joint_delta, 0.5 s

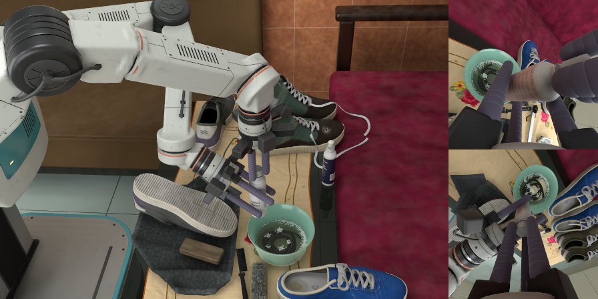R joints 134 -8 27 78 2 -68 136, 652 9 265, 0 0 -100, 99 11 0, 22. L joints 85 34 73 115 -9 75 133, 671 -5 179, 84 -24 -49, 27 -59 76, 53. Torso joints 445. Camera 736 -828 1090, -13 73 -67, 99 11 -7

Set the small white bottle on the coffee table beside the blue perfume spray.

R515512512502502483520510 L503494498501494521500492
